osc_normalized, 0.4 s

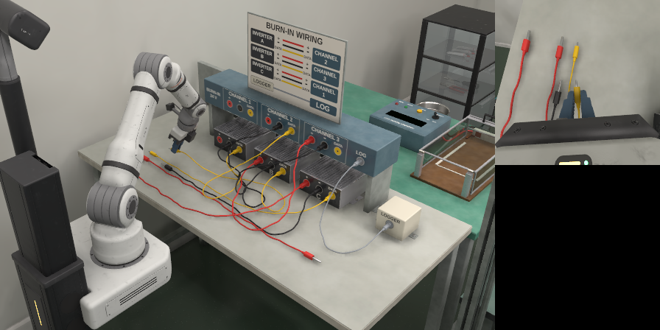R 566 348 64, -10 42 -90, 97 24 0, 11. Camera -623 -1156 1173, 61 59 -53, 69 -73 -1

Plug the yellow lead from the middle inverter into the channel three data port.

[0.050, -0.472, 0.303, 0.005, -0.003, -0.417, 1.00]
